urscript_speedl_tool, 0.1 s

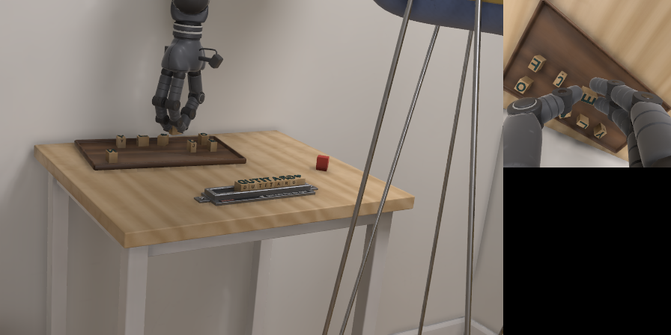R -118 393 1576, -2 100 -1, -51 -2 -86, 12, tips 0 -18 176, 15 13 176, -15 21 178. Base. Camera 1273, 3 29 96, 100 -9 0

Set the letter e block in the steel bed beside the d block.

speedl(in_tool([0.188, 0.071, -0.008, 0.06, -0.06, 1.34]), a=5)
rq_move(254)
set_thumb([0.000, 0.000, 0.000])
set_index([0.000, 0.000, 0.000])
set_middle([0.000, 0.000, 0.000])
set_base([0.000, 0.000, 0.00])
